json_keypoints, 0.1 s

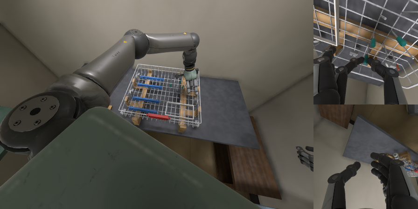R 494 -451 266, 46 45 -77, -81 57 -16, 25, tips 0 -22 145, 23 20 147, 0 21 146, -23 20 147. L 674 110 161, 5 -26 -97, 80 58 -12, 4, tips 0 12 145, 23 -77 145, 0 -10 146, -23 -87 141. Base. Camera 114 35 733, 45 29 -85, 54 -84 0
{"right": {"points": [438.7, -504.8, 358.1, 512.4, -463.7, 269.9, 476.0, -438.3, 262.8], "thumb": [0.0, -22.0, 144.9], "index": [23.0, 20.3, 146.6], "middle": [0.0, 20.6, 146.3], "ring": [-23.0, 20.4, 146.5]}, "left": {"points": [669.0, 140.9, 276.6, 684.3, 117.2, 159.3, 664.7, 103.0, 162.2], "thumb": [0.0, 12.0, 144.8], "index": [23.0, -77.4, 145.0], "middle": [0.0, -10.0, 146.1], "ring": [-23.0, -87.2, 141.1]}, "base": [0.0, 0.0, 0.000]}

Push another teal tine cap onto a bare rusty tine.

{"right": {"points": [438.6, -504.6, 358.2, 512.3, -463.5, 270.0, 475.9, -438.0, 262.9], "index": [23.0, 21.1, 146.4], "middle": [0.0, 20.4, 146.3], "ring": [-23.0, 20.6, 146.6]}, "left": {"points": [668.4, 141.1, 274.1, 682.0, 116.2, 157.1, 665.9, 104.5, 159.4], "thumb": [0.0, 3.2, 141.1], "index": [23.0, -78.3, 145.0], "middle": [0.0, 1.9, 141.0], "ring": [-23.0, -87.2, 141.2]}, "base": [-0.1, 0.0, 0.000]}
